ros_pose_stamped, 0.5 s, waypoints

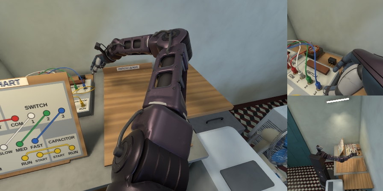R 414 -600 140, 53 43 -73, 58 -81 -6, 21, tips 13 16 104, 13 63 105, 5 37 61, -8 34 53, -18 34 48. Base. Head -80 42. Camera 64 -86 484, 13 -73 -67, -98 -17 0
pose: {position: {x: 0.4136, y: -0.6004, z: 0.1399}, orientation: {x: -0.889, y: -0.272, z: -0.342, w: 0.136}}
gripper: {position: 0.0214}
thumb: {thumb_x: 0.0129, thumb_y: 0.0158, thumb_z: 0.1043}
index: {index_x: 0.0128, index_y: 0.0628, index_z: 0.1053}
middle: {middle_x: 0.0051, middle_y: 0.0368, middle_z: 0.0608}
ring: {ring_x: -0.0081, ring_y: 0.0343, ring_z: 0.0531}
little: {little_x: -0.0183, little_y: 0.0336, little_z: 0.0483}
base: {forward: 0.0000, left: 0.0000, turn_left: 0.000}
head: {pan: -1.396, tilt: 0.734}

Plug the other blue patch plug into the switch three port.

pose: {position: {x: 0.3769, y: -0.6014, z: 0.2064}, orientation: {x: -0.869, y: -0.342, z: -0.287, w: 0.212}}
gripper: {position: 0.0388}
thumb: {thumb_x: 0.0128, thumb_y: 0.0056, thumb_z: 0.1044}
index: {index_x: 0.0127, index_y: 0.0734, index_z: 0.1055}
middle: {middle_x: 0.0057, middle_y: 0.0367, middle_z: 0.0622}
ring: {ring_x: -0.0081, ring_y: 0.0343, ring_z: 0.0551}
little: {little_x: -0.0173, little_y: 0.0326, little_z: 0.0497}
base: {forward: 0.0000, left: -0.0001, turn_left: 0.000}
